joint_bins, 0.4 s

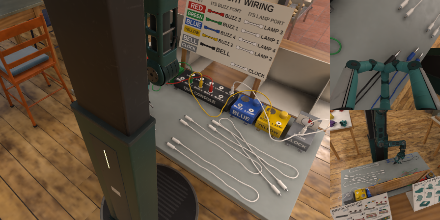R joints -87 -10 91 -43 -94 -111, 173 145 57, 4 -42 -91, -98 -17 4, 0, tips 0 -10 137, 5 3 133, -9 5 137. Torso joints 808. Base. Camera -417 -411 781, 57 43 -70, 60 -80 1

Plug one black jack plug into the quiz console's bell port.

150 124 142 103 122 152 0 128 128 128 127 128 127 128 128 128 128 128 128 128
